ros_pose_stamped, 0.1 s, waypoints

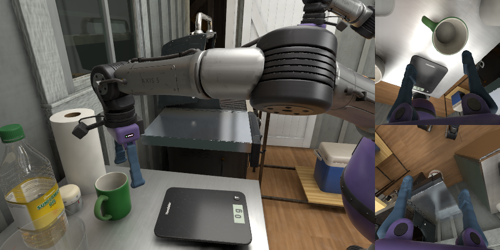R 371 64 325, 0 0 -100, 0 100 0, 100. L 392 706 137, 0 0 -100, 100 0 0, 100. Camera -59 832 436, 77 -51 -39, -56 -83 -2
right_pose: {position: {x: 0.3707, y: 0.0639, z: 0.3248}, orientation: {x: 0.000, y: 1.000, z: 0.000, w: 0.000}}
right_gripper: {position: 0.1000}
left_pose: {position: {x: 0.3916, y: 0.7062, z: 0.1375}, orientation: {x: 0.707, y: 0.707, z: -0.002, w: 0.000}}
left_gripper: {position: 0.1000}

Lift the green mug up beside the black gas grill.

right_pose: {position: {x: 0.3711, y: 0.0641, z: 0.3246}, orientation: {x: 0.000, y: 1.000, z: 0.000, w: 0.000}}
left_pose: {position: {x: 0.4179, y: 0.7314, z: 0.1322}, orientation: {x: 0.707, y: 0.707, z: -0.002, w: 0.000}}
